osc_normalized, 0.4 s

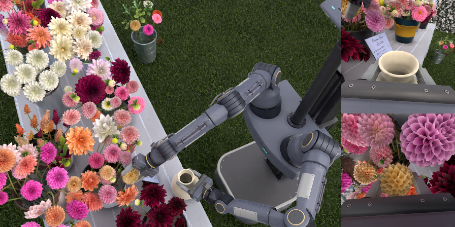R 808 -48 257, 77 -5 -64, -55 45 -70, 62. L 581 22 168, 42 -87 -25, -90 -44 0, 73. Camera 841 488 1608, -20 -48 -86, -91 41 -1

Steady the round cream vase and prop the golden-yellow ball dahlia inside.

[-0.202, 0.079, 0.305, 0.000, -0.003, 0.070, -0.06, 0.000, 0.000, 0.000, 0.000, 0.000, 0.000, -0.27]
